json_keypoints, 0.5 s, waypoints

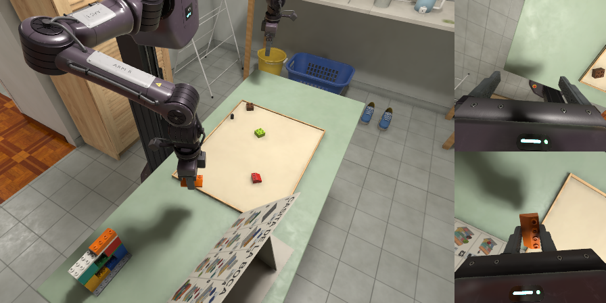R 275 -507 133, 0 0 -100, -20 98 0, 31. L 403 280 178, 0 0 -100, 0 -100 0, 110. Base. Camera 478 -962 795, -14 66 -74, 97 22 1
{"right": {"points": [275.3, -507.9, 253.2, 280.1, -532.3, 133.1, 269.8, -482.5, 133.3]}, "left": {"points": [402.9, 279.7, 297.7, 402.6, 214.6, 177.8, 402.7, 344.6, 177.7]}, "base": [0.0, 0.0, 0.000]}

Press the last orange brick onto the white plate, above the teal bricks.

{"right": {"points": [230.0, -579.3, 263.2, 225.5, -588.3, 143.2, 234.0, -570.2, 143.2]}, "left": {"points": [402.2, 280.0, 297.9, 402.0, 214.8, 178.0, 402.1, 344.8, 177.8]}, "base": [0.1, 0.4, 0.000]}
